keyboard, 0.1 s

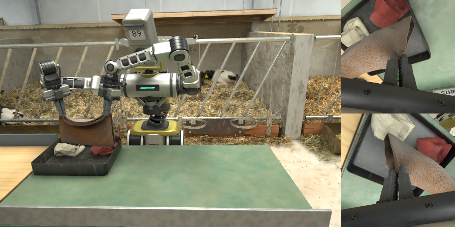R -503 352 1124, 11 99 6, 74 -12 66, 4. L -301 353 1115, -24 97 -5, 68 13 -72, 4. Base. Camera 1406, -1 31 95, 100 3 0

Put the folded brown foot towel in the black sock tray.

R> a3 f1 w1 x4 L> a2 f1 w2 x4
